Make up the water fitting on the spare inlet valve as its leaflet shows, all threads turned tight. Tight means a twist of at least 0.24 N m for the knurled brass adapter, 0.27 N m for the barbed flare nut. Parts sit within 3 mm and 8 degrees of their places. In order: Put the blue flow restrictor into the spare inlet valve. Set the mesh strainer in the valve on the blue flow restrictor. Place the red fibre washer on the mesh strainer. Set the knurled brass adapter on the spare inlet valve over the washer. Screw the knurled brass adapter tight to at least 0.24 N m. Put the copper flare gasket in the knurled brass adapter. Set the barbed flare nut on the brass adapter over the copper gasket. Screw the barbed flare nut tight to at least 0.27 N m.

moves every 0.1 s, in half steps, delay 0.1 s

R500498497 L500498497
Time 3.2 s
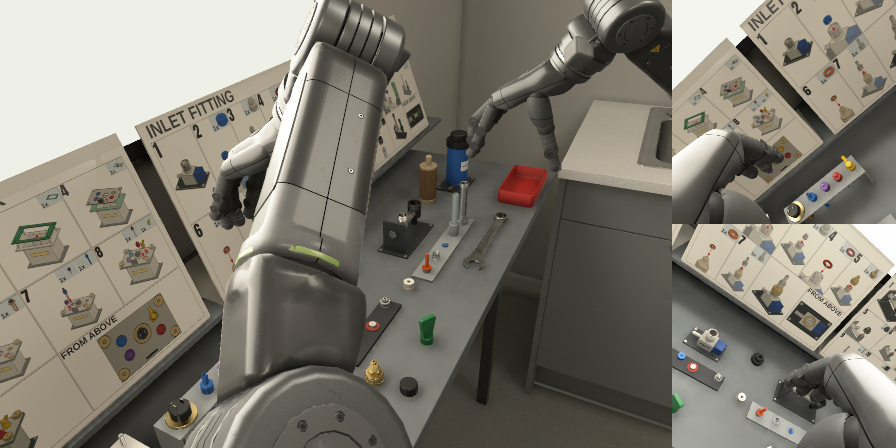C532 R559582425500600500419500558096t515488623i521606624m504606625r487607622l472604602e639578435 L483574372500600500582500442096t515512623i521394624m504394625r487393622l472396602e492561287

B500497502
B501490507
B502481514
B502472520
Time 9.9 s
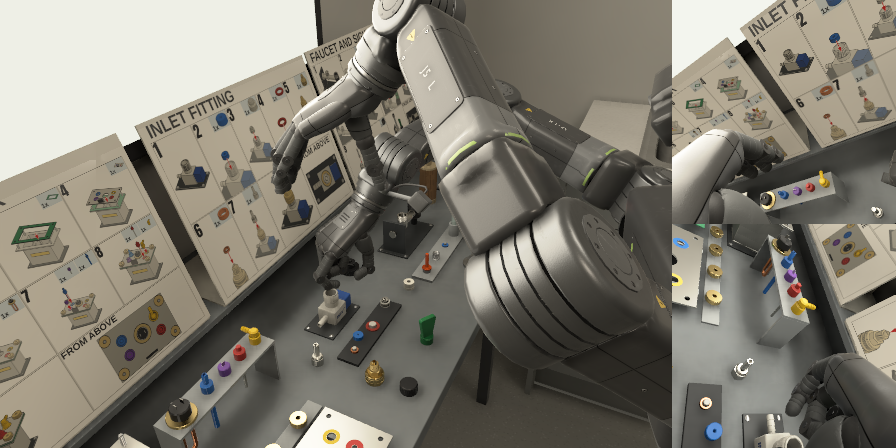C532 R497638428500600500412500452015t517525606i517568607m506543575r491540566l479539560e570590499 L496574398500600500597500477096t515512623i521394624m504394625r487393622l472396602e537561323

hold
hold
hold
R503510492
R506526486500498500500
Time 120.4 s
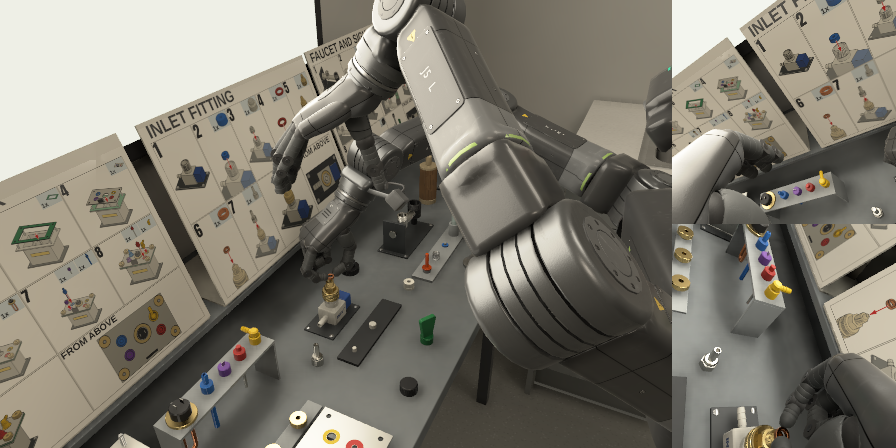C532 R489639435500600500410500456002t518534606i519557608m507545565r490541558l479541552e569593499 L496574398500600500597500477096t515512623i521394624m504394625r487393622l472396602e537562324

R501502499
hold
hold
hold
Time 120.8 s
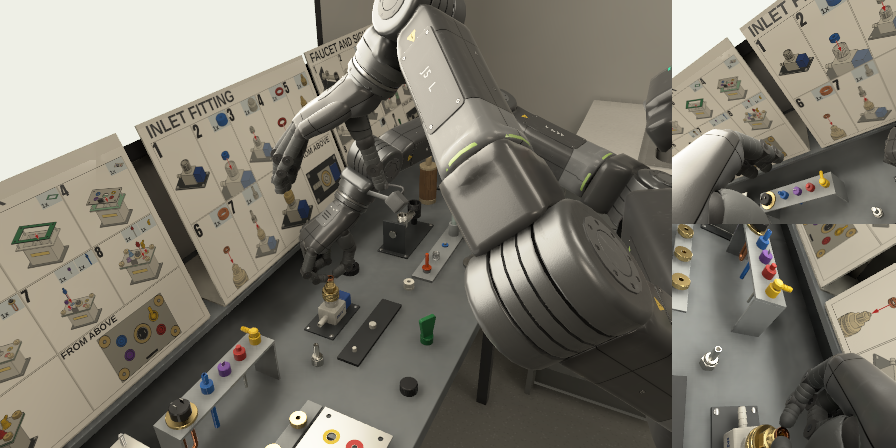C532 R489640435500600500410500456002t518534606i519557608m507545565r490541558l479541552e568593499 L496574398500600500597500477096t515512623i521394624m504394625r487393622l472396602e537562324

Rt500502499i500497499
Rt501500500i500499500
Rt500499500i500501500
Rt500498500i500502500
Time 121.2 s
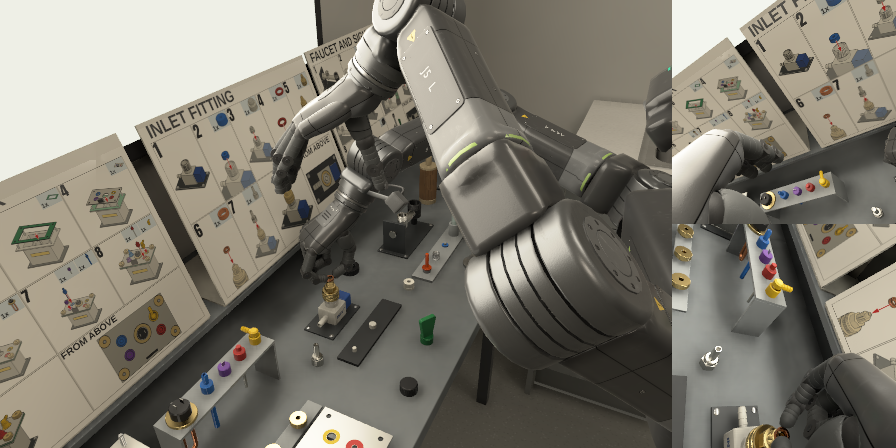C532 R489640435500600500410500456002t518534607i518557609m507545565r490541558l479541552e568593499 L496574398500600500597500477096t515512623i521394624m504394625r487393622l472396602e537562324

Rt500497500i500504500
Rt500498500i500505499m500499505r500500503l500500503
Rm500499507r500500504l500499503
Rm500499507r500499503
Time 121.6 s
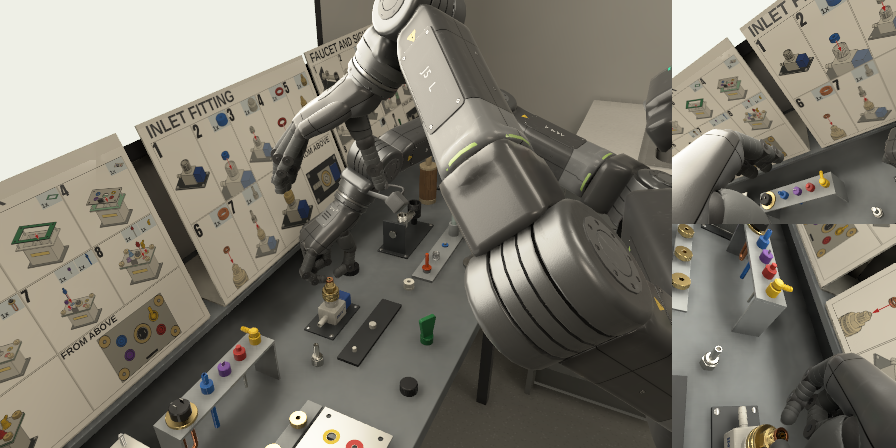C532 R489640435500600500410500456007t518531606i518562608m507544568r490541560l478541554e568593499 L496574398500600500597500477096t515512623i521394624m504394625r487393622l472396602e537562324

R503492497m499500504r500500502l500500502
R504480499t500501500m499500503r500500502l500500502
R503476497r500500502
R501484499i499500500r500500502l500500502
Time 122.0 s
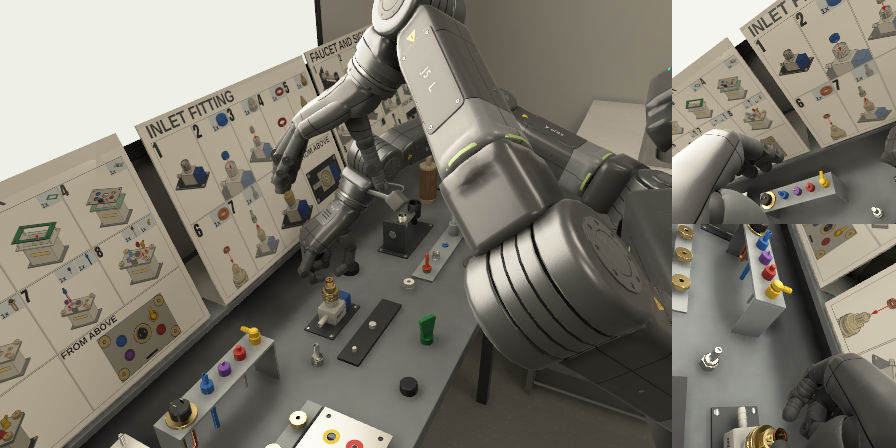C532 R489638435500600500410500456007t518531606i518563608m506543574r490541563l478540557e569592499 L496574398500600500597500477096t515512623i521394624m504394625r487393622l472396602e537562324

Rr500500502
hold
Rl501499501
Rr500499501
Rt500497504i499504506
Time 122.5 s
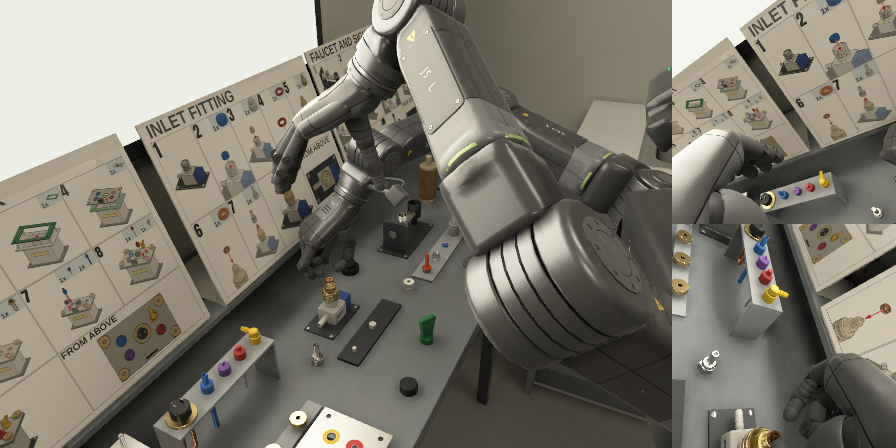C532 R489637435500600500410500456006t518532606i518563608m506543574r490541566l478539559e569592499 L496574398500600500597500477096t515512623i521394624m504394625r487393622l472396602e537562324

Rt500485514i497517515
Rt500472518i497532516
Rt500464511i499535507
Rt499472502i501522500
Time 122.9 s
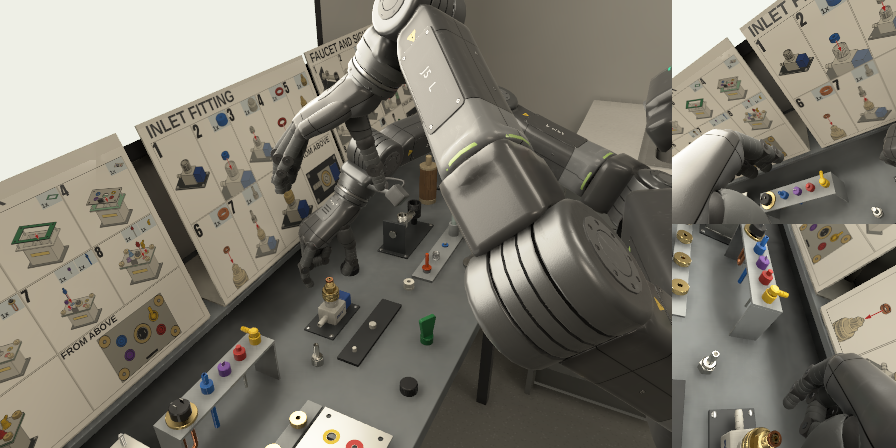C532 R489637435500600500410500456051t518503625i514596625m506543574r490540566l479539559e569592499 L496574398500600500597500477096t515512623i521394624m504394625r487393622l472396602e537562324

Rt497485498i501510498
hold
Ri500501500
hold
Rt500499500
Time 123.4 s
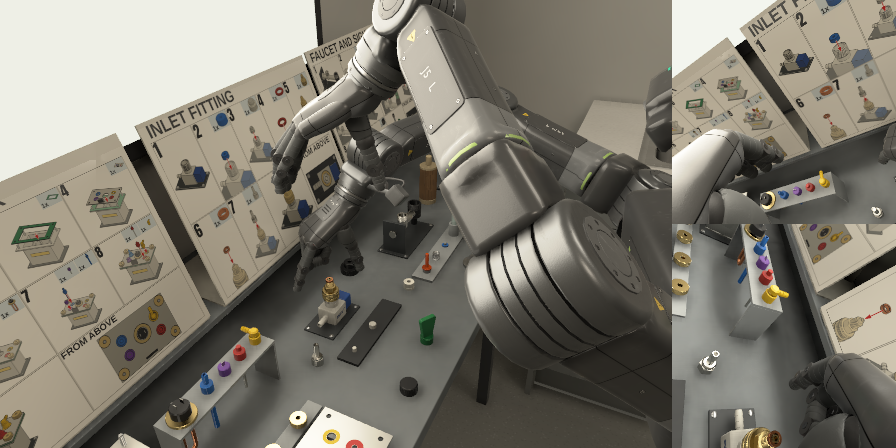C532 R489637435500600500410500456071t515488623i515606623m506543574r490540566l479539559e569592499 L496574398500600500597500477096t515512623i521394624m504394625r487393622l472396602e537562324

R501496499t500508501i500497501
R502488496500506500500t500514502i500492502
R500478492500512500500t500515501i500489502
R498478477500518500500t500512500i500487501
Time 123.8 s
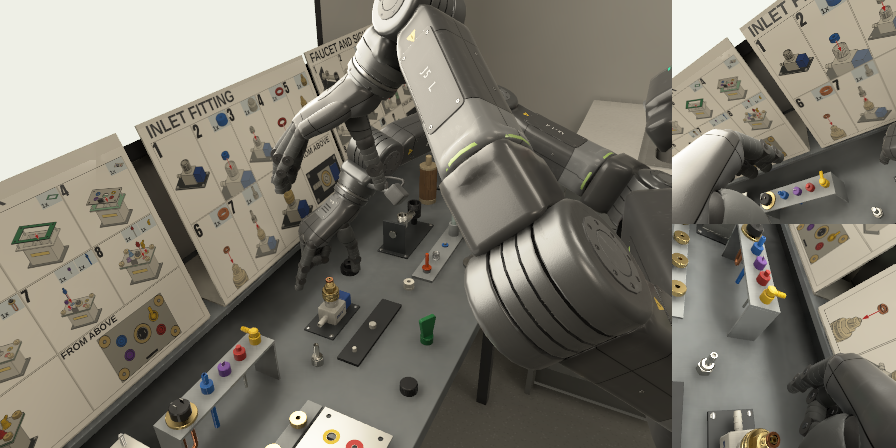C532 R489635434500600500409500460054t515501625i515598626m506543574r490540566l479539559e568591498 L496574398500600500597500477096t515512623i521394624m504394625r487393622l472396602e537562324

R494484462500522500500t500510500i500489500e482470467
R493492452500526500500t500512500i500490500
R492500447500528500500t500514500i500490500
R493506446500530500500t500511500i500489500
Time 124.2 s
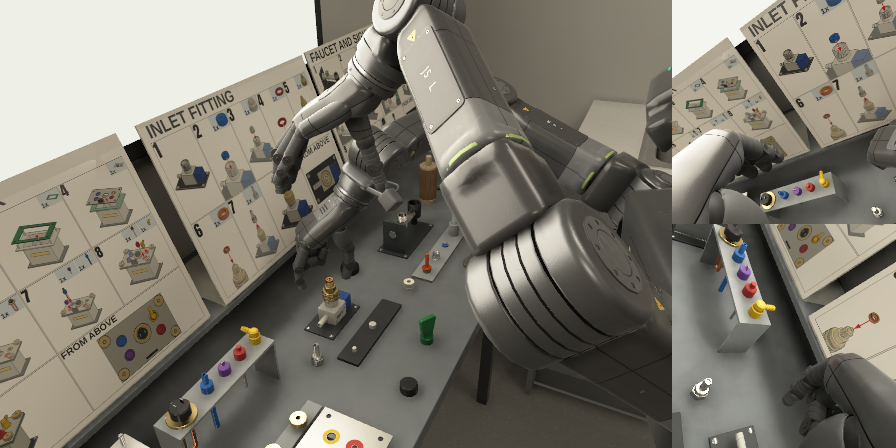C532 R487634426500600500403500476032t515516625i515583626m506543574r490540566l479539559e564585491 L496574398500600500597500477096t515512623i521394624m504394625r487393622l472396602e537562324

R492510447500528500500t500502500i500490500
R492512447501528501500t500502500i500495500
R492514447501528501500t500499500
R493520452500530500500t501509498i501490498m500500499r500500499
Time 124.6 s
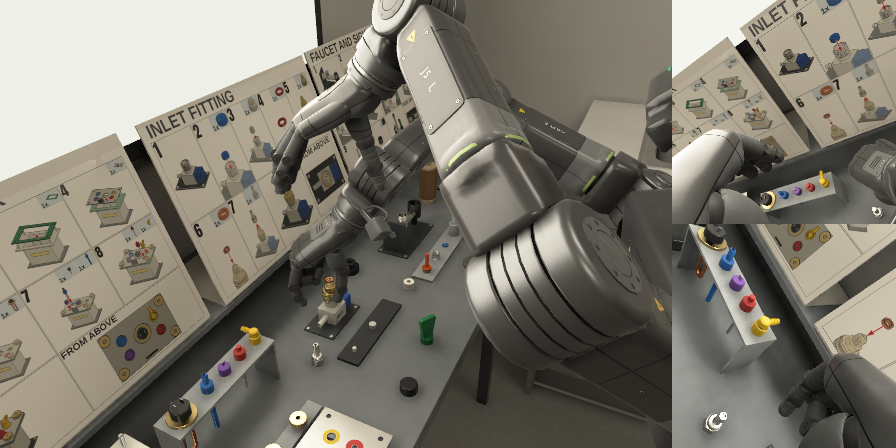C532 R485637415500600500400500495024t515520625i515575626m506543574r490540566l479539559e558582480 L496574398500600500597500477096t515512623i521394624m504394625r487393622l472396602e537562324

R493524457499530501500t500502500i500496500m501500500r500501500
R497532467499526501500t500507499i500492499r500500499
R499536479500522500500t499498500i499502500r500500501
R500532489500516500500
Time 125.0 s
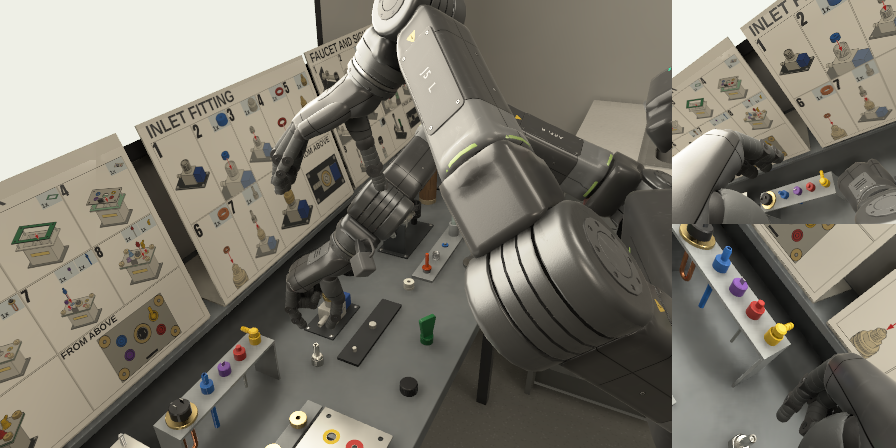C532 R484643408500600500401500513014t515526624i516567625m507543574r490540566l479539559e554583471 L496574398500600500597500477096t515512623i521394624m504394625r487393622l472396602e537562324

R500524497
R503512500m499500500
R504504502500500500500
hold
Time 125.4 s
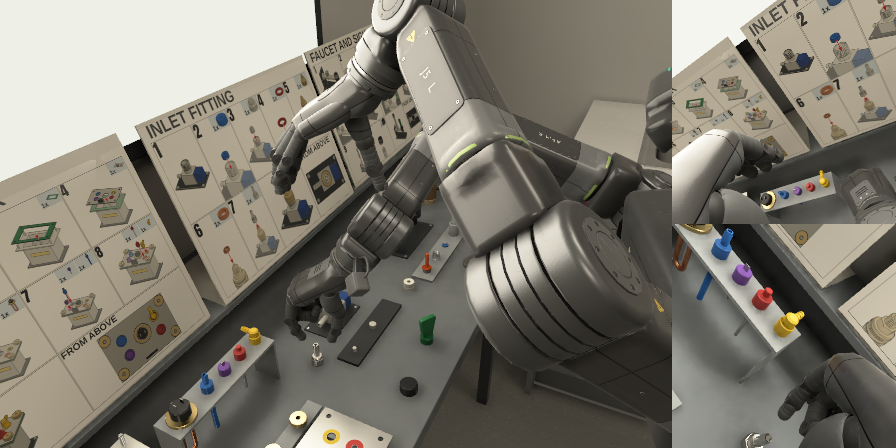C532 R484647408500600500401500517019t515523624i515571625m506543574r490540566l479539559e552584469 L496574398500600500597500477096t515512623i521394624m504394625r487393622l472396602e537562324

hold
hold
R499502499500514500500
R499508499500528500500
R499512496500534500500
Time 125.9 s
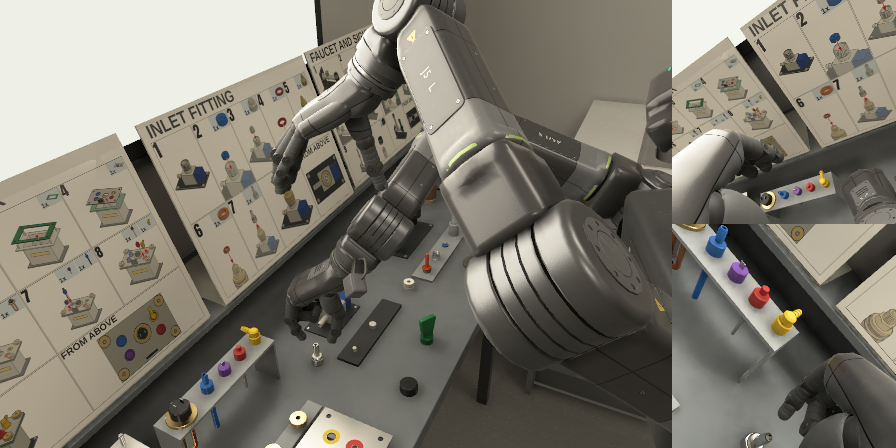C532 R484647408500600500403500526019t515523624i515571625m506543574r490540566l479539559e552584467 L496574398500600500597500477096t515512623i521394624m504394625r487393622l472396602e537562324

R500512497501534501500
R500514500501534501500e490500463
R501516501500530500500e490502466
R503520500500520500500
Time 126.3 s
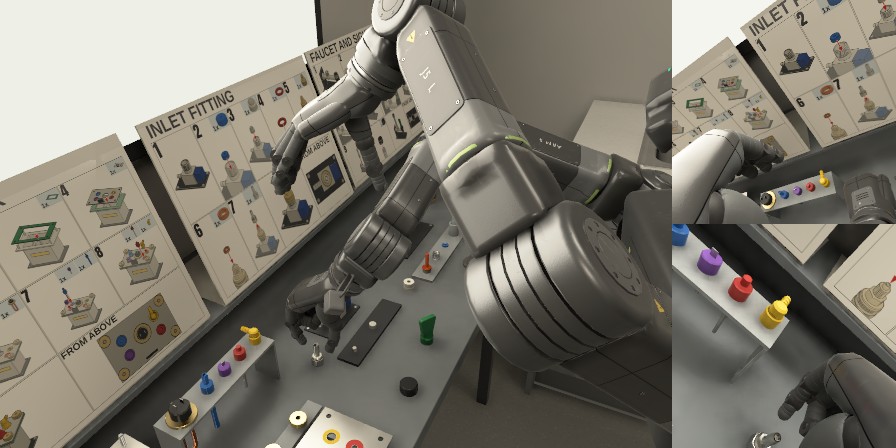C532 R483651407500600500412500547019t515523624i515571625m506543574r490540566l479539559e550585460 L495574398500600500597500477096t515512623i521394624m504394625r487393622l472396602e537562324

R504528502
R504530502
R501524501
R501512501
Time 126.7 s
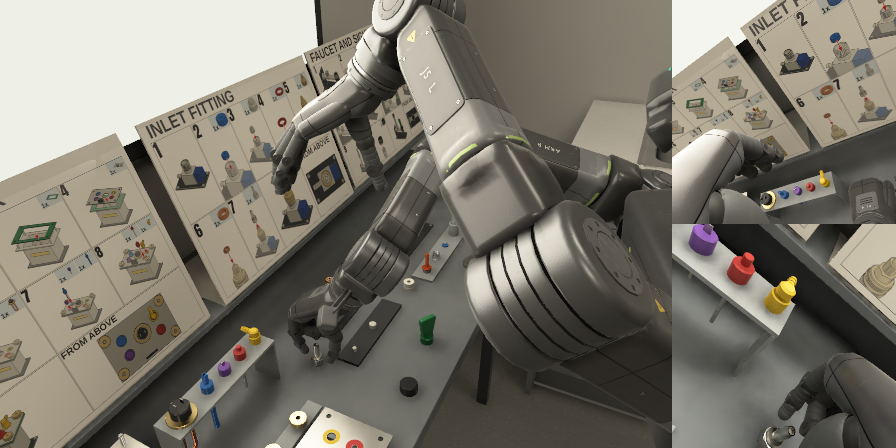C532 R483656407500600500413500550019t515523624i515571625m506543574r490540566l479539559e548587459 L495574398500600500597500477096t515512623i521394624m504394625r487393622l472396602e537562324

hold
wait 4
R501498501
hold
hold
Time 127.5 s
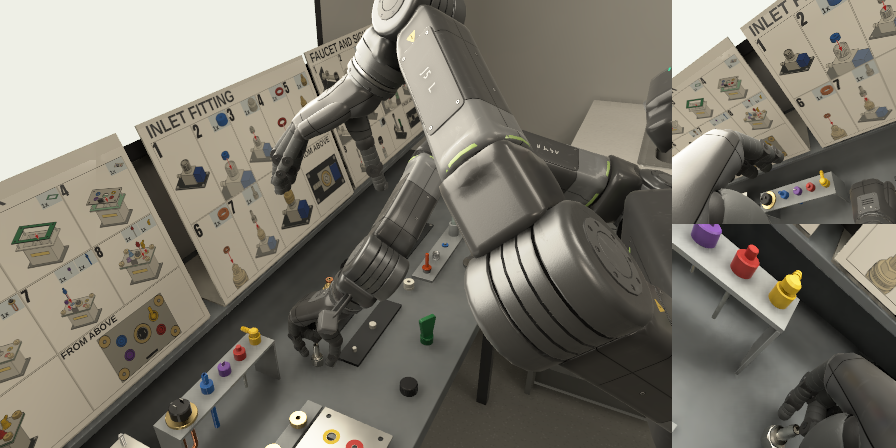C532 R483657407500600500413500550019t515523624i515571625m506543574r490540566l479539559e548587459 L496574398500600500597500477096t515512623i521394624m504394625r487393622l472396602e537562324

Rt500502500i500499500
Rt500504500i500496500
hold
Rt500503500i500496500
Rt500503500i500496500
Ri500496500
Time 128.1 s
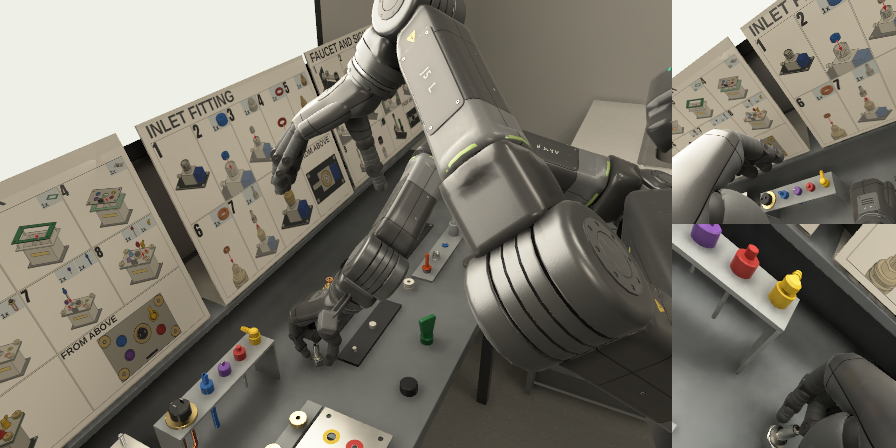C532 R483657407500600500413500550013t515527624i515567625m506543574r490540566l479539559e548587459 L496574398500600500597500477096t515512623i521394624m504394625r487393622l472396602e537562324

Rt500503500i500496500
Rt500503500i500496500
Rt500503500i500496500
Rt500503500i500495500
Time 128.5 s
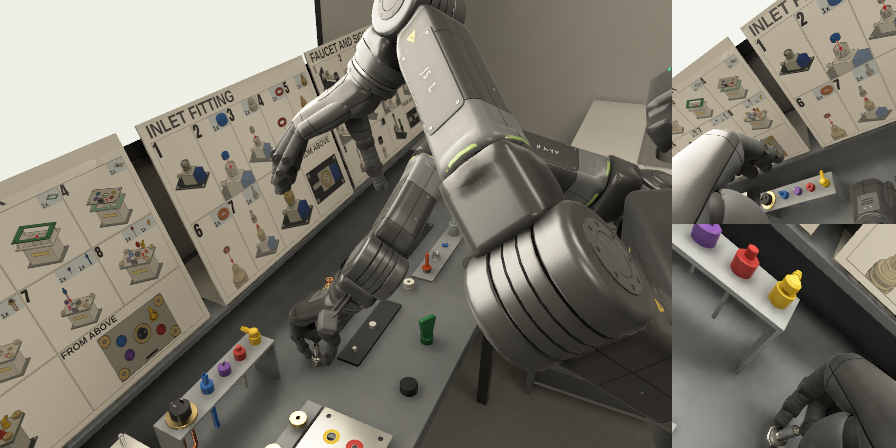C532 R483657407500600500413500550007t515530624i516563625m506543574r490540566l479539559e548587459 L496574398500600500597500477096t515512623i521394624m504394625r487393622l472396602e537562324

Rt500501500i500498499r500500499
Rt501505499i501494498m500500499r500500498l500500499
Rt501510497i501491497m500500497r500500497l501500497
Rt501511497i501491497r500500497
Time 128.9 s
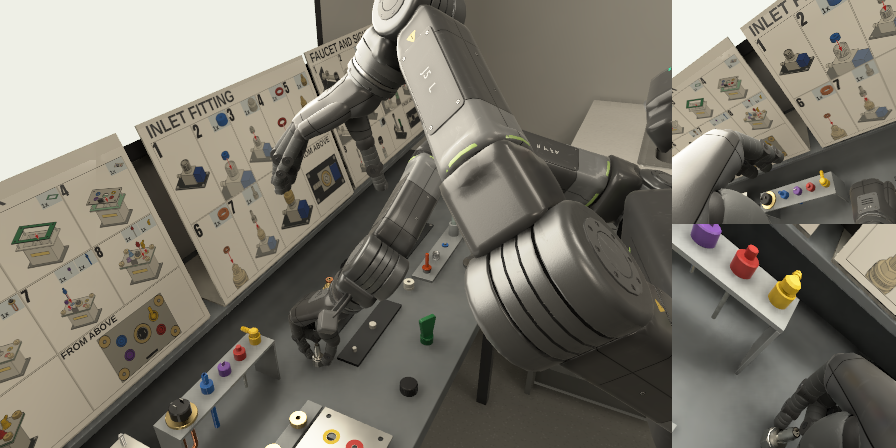C532 R483657407500600500413500550006t515530624i516560625m506543573r490540565l479539558e548587459 L496574398500600500597500477096t515512623i521394624m504394625r487393622l472396602e537562324

R501496501t501512497i502490497m500500497r500500497l501501497
R504482502500494500500t501511497m500500497r500500497
R504468502500488500500m500500497r500500497l500500498
R503452503499476501500i501490497m500500497r500500497l500500498
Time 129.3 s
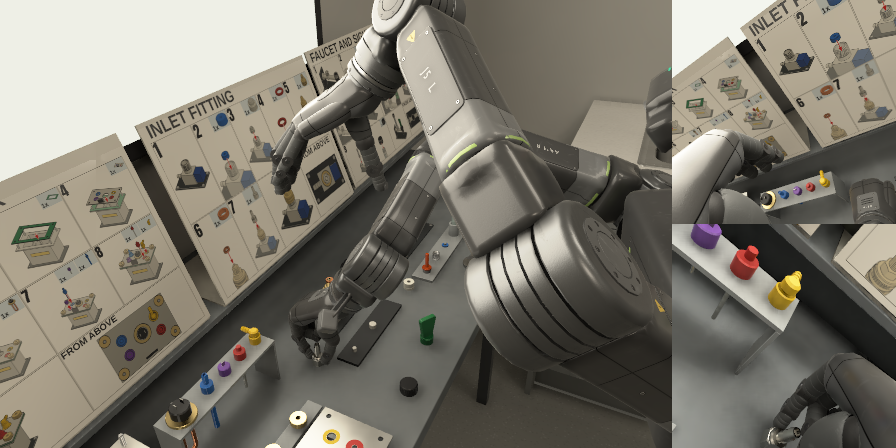C532 R483655408500600500412500548004t515532624i516560625m506543569r490540561l479540555e549586460 L495574398500600500597500477096t515512623i521394624m504394625r487393622l472396602e537562324

R503446506499468501500
R504444513500464500500m500500497r500501497l500501498
R507446519500462500500
R509450527500462500500t501508498i501492498m500500497l500501498
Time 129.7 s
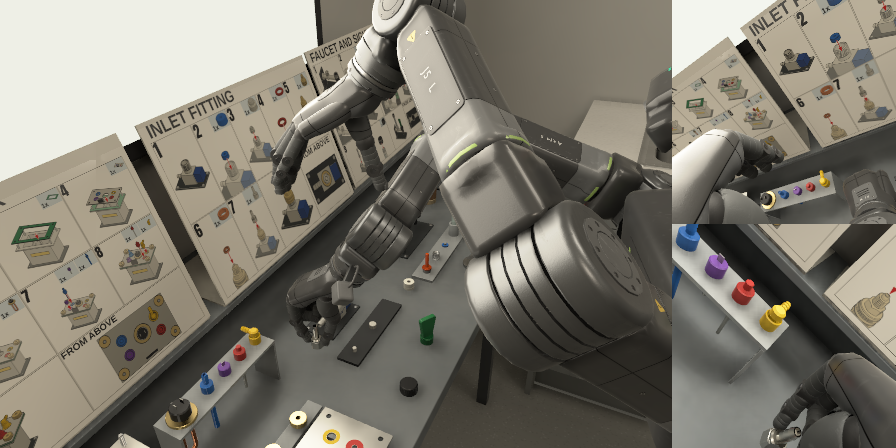C532 R484645409500600500404500528004t515532624i516560625m506544566r490540558l479541552e553582468 L496574398500600500597500477096t515512623i521394624m504394625r487393622l472396602e537562324

R510456534500462500500t501505499i501495499m500501498r500501499
R512462541500462500500t500503499i500496499m500501500r499502500l500500501
R511468547500462500500t501504499r499501501
R511472550500462500500m500500502r500500502
